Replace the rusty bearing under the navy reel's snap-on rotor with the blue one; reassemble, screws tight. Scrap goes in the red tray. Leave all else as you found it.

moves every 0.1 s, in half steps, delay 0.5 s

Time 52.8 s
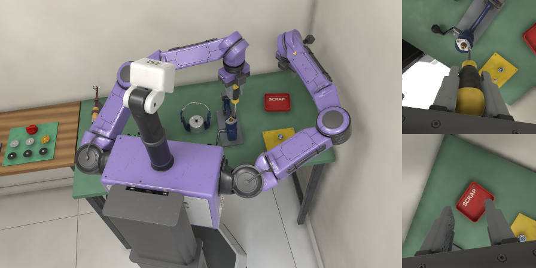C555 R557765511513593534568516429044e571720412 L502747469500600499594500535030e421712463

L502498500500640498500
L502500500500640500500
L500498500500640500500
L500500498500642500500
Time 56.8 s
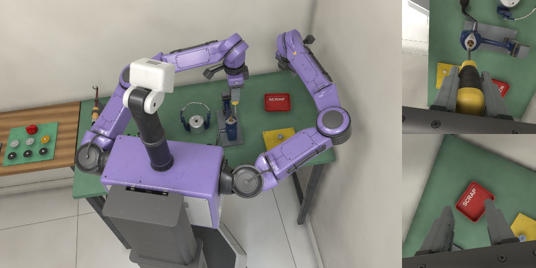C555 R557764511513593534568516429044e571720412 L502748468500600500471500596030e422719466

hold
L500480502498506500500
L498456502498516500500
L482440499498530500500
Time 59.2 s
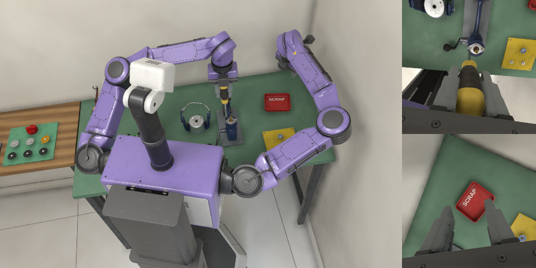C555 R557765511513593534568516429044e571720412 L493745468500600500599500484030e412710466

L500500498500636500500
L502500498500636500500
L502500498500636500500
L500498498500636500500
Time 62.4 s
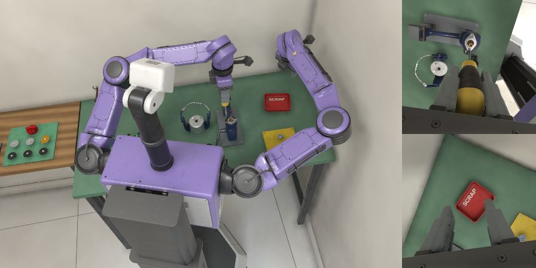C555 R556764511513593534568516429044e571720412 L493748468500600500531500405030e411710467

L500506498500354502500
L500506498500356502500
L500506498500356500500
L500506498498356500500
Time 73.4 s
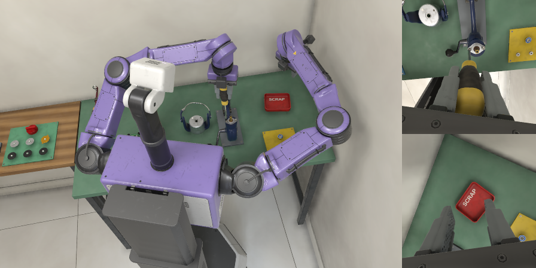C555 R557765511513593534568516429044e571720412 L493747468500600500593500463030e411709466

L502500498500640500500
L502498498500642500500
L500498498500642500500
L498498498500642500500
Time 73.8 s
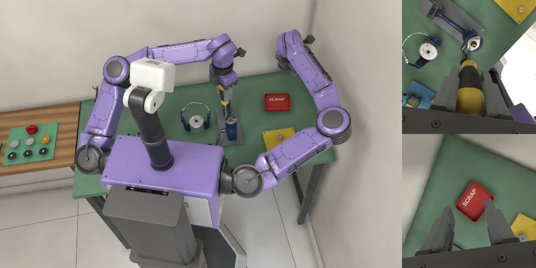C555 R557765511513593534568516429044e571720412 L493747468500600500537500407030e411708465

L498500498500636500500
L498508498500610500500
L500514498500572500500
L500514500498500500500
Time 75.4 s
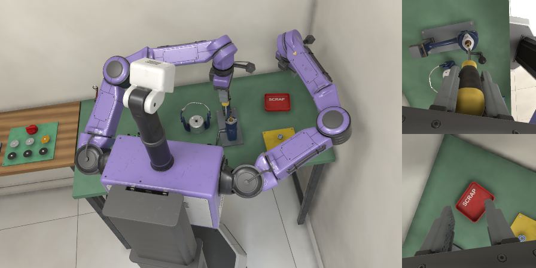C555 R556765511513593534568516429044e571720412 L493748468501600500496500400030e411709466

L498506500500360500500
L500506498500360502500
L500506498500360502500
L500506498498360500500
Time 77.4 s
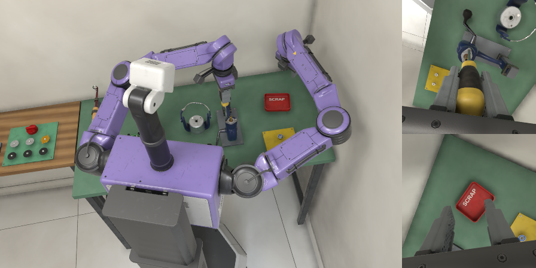C555 R556764511513593534568516429044e571720412 L493748467500600500470500595030e414719470

L500490502500572500500
L498490502500606500500
L498496502500630498500
L498498500500638500500
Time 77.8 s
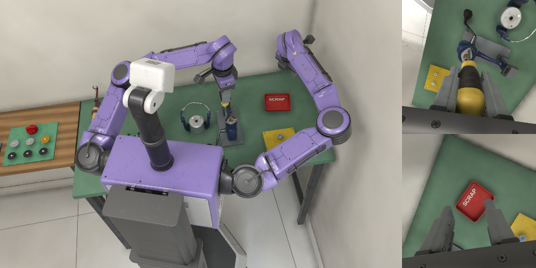C555 R556765511513593534568516429044e571720412 L493748467500600500470500596030e414719470

L500500502500640500500
L500500502500640500500
L500498502500640500500
L500498502500640498500
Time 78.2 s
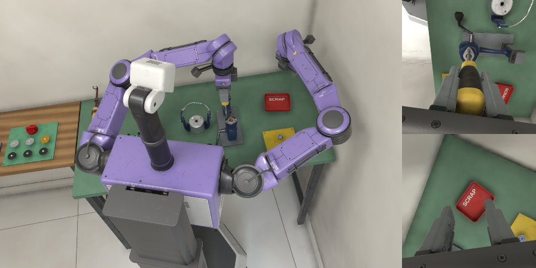C555 R557765511513593534568516429044e571720412 L493747468500600500521500598030e413716469

L500498502500642498500
L500500500500642500500
L502500500500642500500
L502500500500640500500
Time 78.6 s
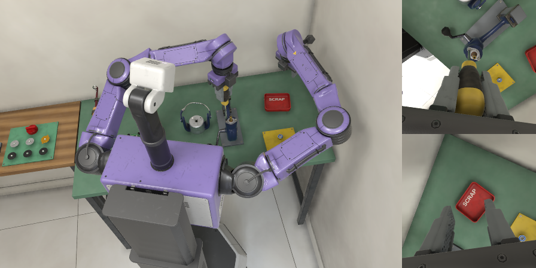C555 R557765511513593534568516429044e571720412 L493747468500600500586500552030e412713468

L502498500500640500500
L502498500500642498500
L500500500500642498500
L502498498500642498500
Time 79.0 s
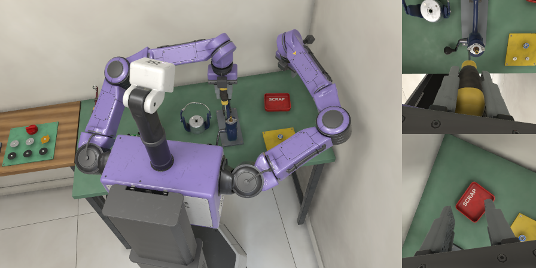C555 R557765511513593534568516429044e571720412 L493747468500600500596500473030e411710467

L500500498500640500500
L500500498500640500500
L500500498500640500500
L500498498500642500500
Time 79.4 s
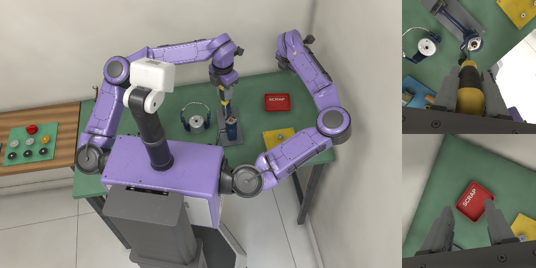C555 R557765511513593534568516429044e571720412 L493747468500600500546499411030e411708466

L500498498500642500500
L500500498500636500500
L500508498500612500500
L498514498500572498500
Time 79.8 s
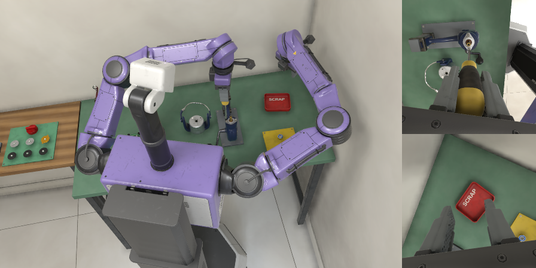C555 R557765511513593534568516429044e571720412 L494747468500600499468500405030e411707465

L498514500500500500500
L498508502500434500500
L500506502500386500500
L500506502500366502500
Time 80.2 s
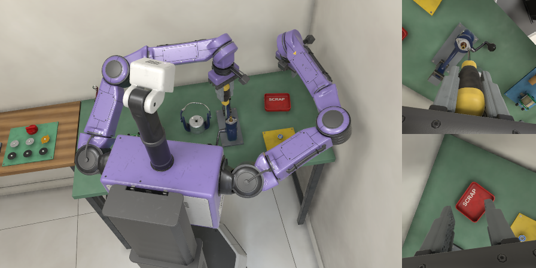C555 R557765511513593534568516429044e571720412 L494747468500600500411500455030e411706464

L500506502500360502500
L500506502500360502500
L500506502500360502500
L498506502500360500500e501518510
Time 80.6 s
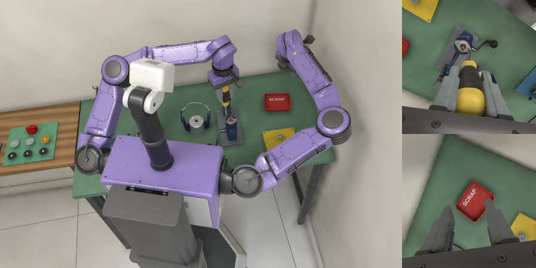C555 R556764511513593534568516429044e571720412 L494748468501600500420500441030e411706465

L498506502500360500500
L498506502498360500500
L498506502498360500500
L498506500498360500500
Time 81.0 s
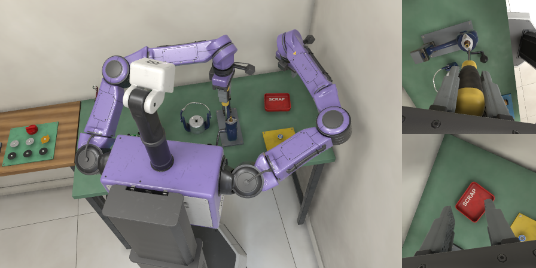C555 R557765511513593534568516429044e571720412 L494748468500600500486500401030e411707465

L498506500500360502500
L498506500498360502500
L498506500498360502500
L498506498498360500500
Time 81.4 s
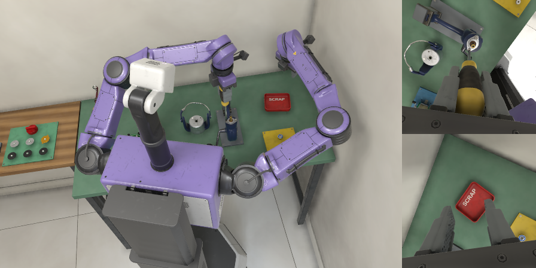C555 R556764511513593534568516429044e571720412 L493748468501600500561500420030e411710467

L498506498500360500500
L498506498500360500500
L500506498498360502500
L500506498498360502500
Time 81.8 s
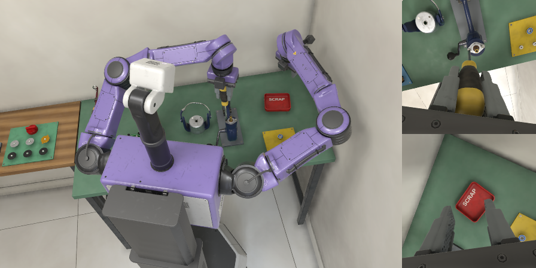C555 R557764511513593534568516429044e571720412 L493748468500600500599500487030e411712468

L502506498498360502500
L500506498498360500500
L500506498498360500500
L500506498498366500500
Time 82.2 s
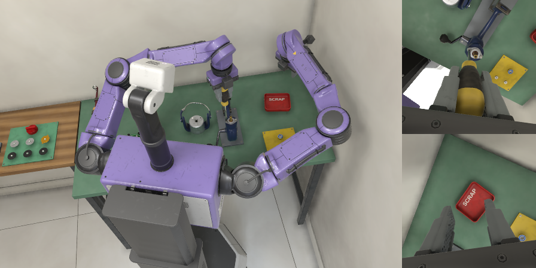C555 R556764511513593534568516429044e571720412 L493748468501600500579499562030e411714469

L502506498498404500500
L502506500498446500500
hold
L500506500500494500500
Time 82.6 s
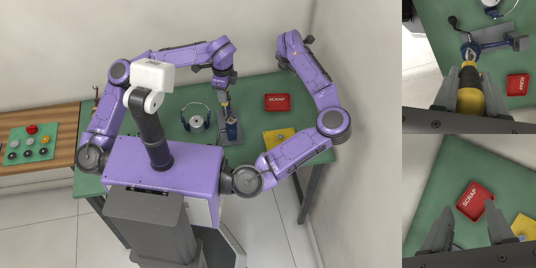C555 R557764511513593534568516429044e571720412 L493748467500600500511500599030e412717470

hold
hold
L502486500
R496502498 L500464502
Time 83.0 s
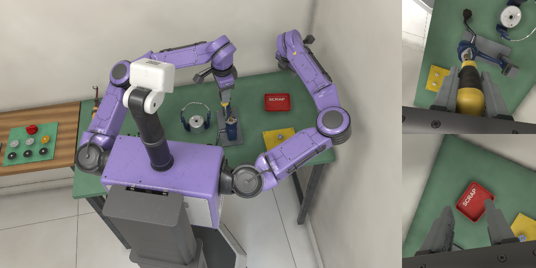C555 R556764511513593534568516429044e571720412 L493748467500600500470500595030e413719470

R469504478496504500500 L498432508502502498500
R437506454494510500500 L493412518504508496500
R408508433490514501500 L484418539510518493500
R392508424490516501500 L474436561517526491500
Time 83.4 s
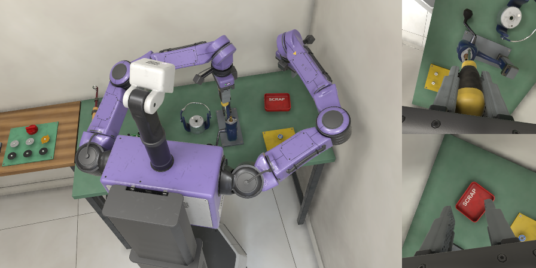C555 R556765511513593534568516429044e571720412 L493748467500600500469500595030e413718470

R388512419488516501500 L470458576521532489500
R386512419488516501500 L469466582523536487500
R387512417486518501500 L469468582523536487500
R385512417488518503500 L469466580523536487500
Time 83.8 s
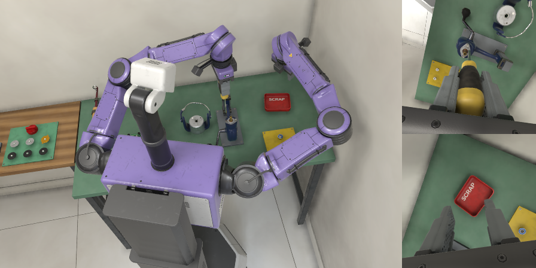C555 R549765505514594531565514425044e571719411 L492736470502600502473499596030e413711466

R385512417488518503500 L469468578523536487500
R385512417488516503497 L472468576521534487500
R385512417486516503500 L474472569519530489500
R387510417486516501500 L479476559517526491500
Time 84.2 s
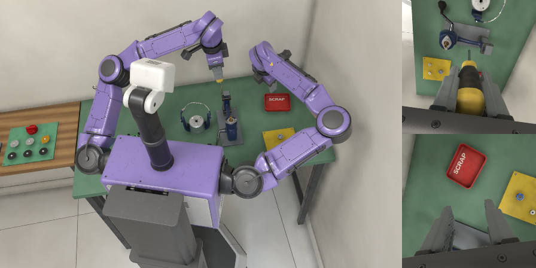C555 R530767492516596523558510419044e570716411 L487729483510599513492488599030e405708468

R394510424488516501500 L486484537
R408508433490514501500 L493492518506508496500
R437506454
hold
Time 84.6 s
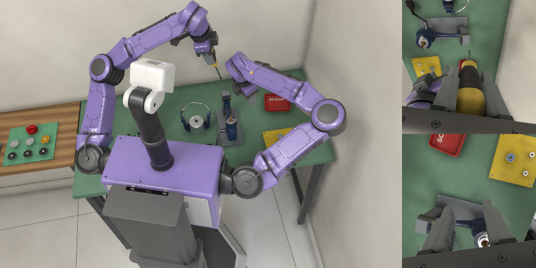C555 R511769479517597515549505413041e566713416 L483724496521595521510476597030e397709470

hold
hold
L500500500
hold
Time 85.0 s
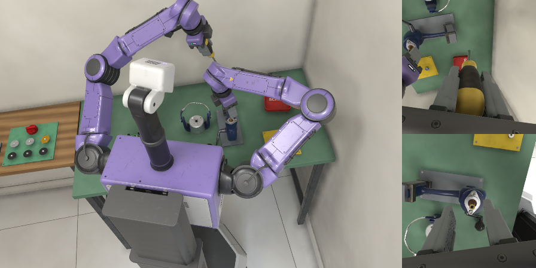C555 R495771467518598509542500409041e559709422 L481722501525594524517471594030e395709470

R508508504
R523524511
R533542516500500502500
R533556516
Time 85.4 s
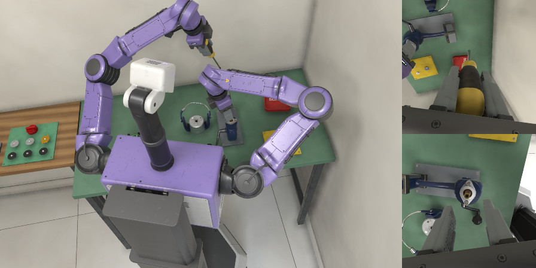C555 R494771466517598508541500409041e559709423 L481722501525594524517471594030e395709470

R524558509
R512550505
R502534500
hold
R498506500
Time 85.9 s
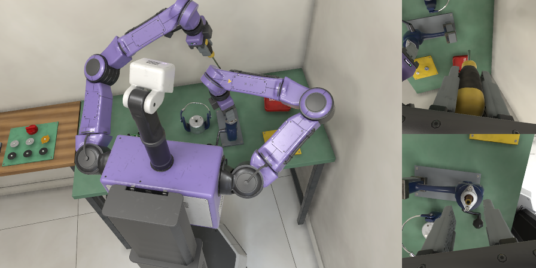C555 R498775468517598508541500409041e561713422 L481722501525594524516471594030e395709470

hold
R500500500500500500495
R500500500
hold
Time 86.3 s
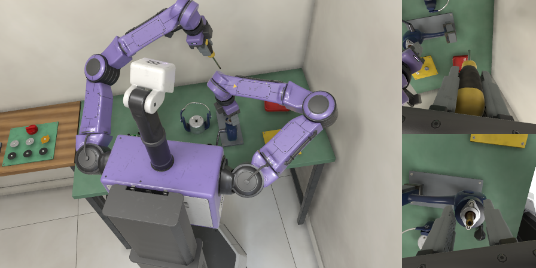C555 R500783469516598508541500409041e563716423 L481722501525594524516471594030e395709470

hold
R500500500500502500482
hold
hold
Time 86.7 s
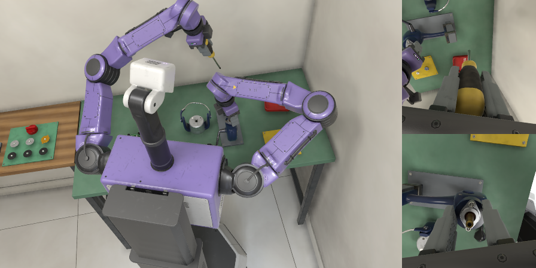C555 R500783469516598508542500409036e562716423 L481722501525594524517471594030e395709470

hold
R500500500500500500492
hold
hold
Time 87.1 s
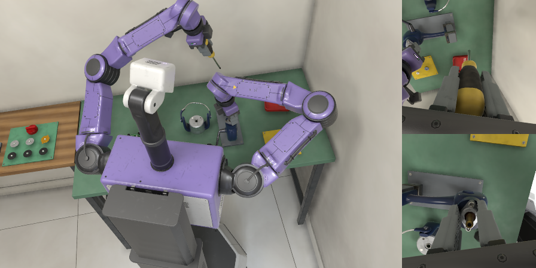C555 R500783469516598508541500409025e562716423 L481722501525594524517471594030e395709470

hold
R500484500
R500466500
R496438500500498500500
R488422495500496500500
R455430485500488500500
R417452475500480500500
R386480465500472500500
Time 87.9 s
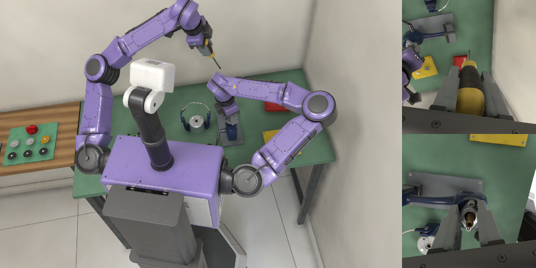C555 R500782469516598508541500409025e562715423 L481722501525594524517471594030e395709470

R372502463500468500500
R374528461498464500500
R382554463498462502500
R400582468500462502500
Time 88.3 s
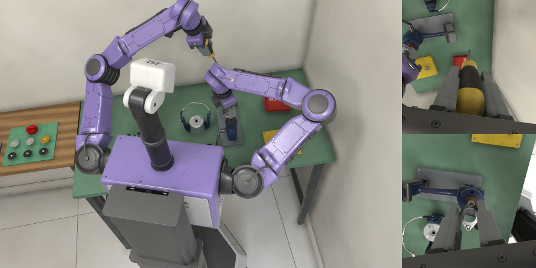C555 R494770467516598509546500411025e559709423 L481722501525594524517471594030e395709470

R415602475500462504500
R431616480500464502500
R443624483500466502500
R451628485500468502500
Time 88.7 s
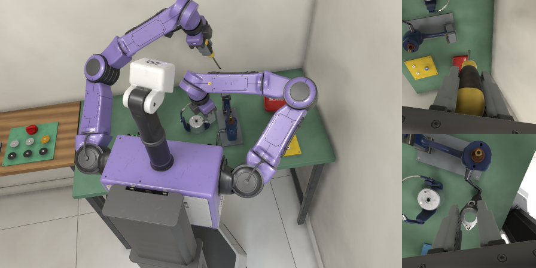C555 R474773461515598511562499422025e546707434 L481722501525594524516471594030e395709470

R457628485500470502500
R469618490500478502500
R480602493502486502500
R492578498
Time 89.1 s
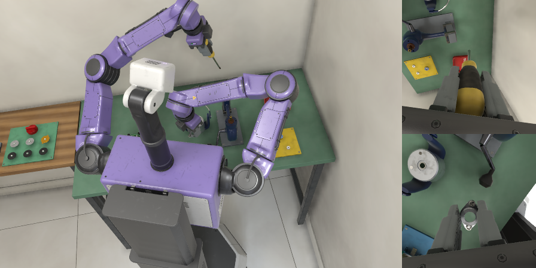C555 R461791458512598514577499436025e535713445 L481722501525594524517471594030e395709470

R498554498
R500530500
hold
hold
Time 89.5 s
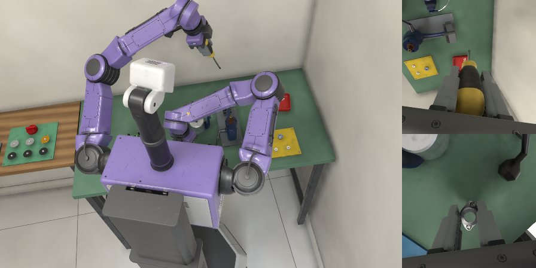C555 R455811456510598515585500448025e526723452 L481722501525594524516471594030e395709470

hold
R500502500500500500510
hold
R500500500
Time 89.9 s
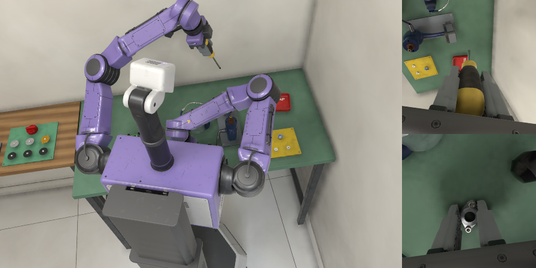C555 R455817456509598516586500448025e525727453 L481722501525594524517471594030e395709470

R500476500
R502442500500498500500
R512406505500494500500
R526382507502486500500
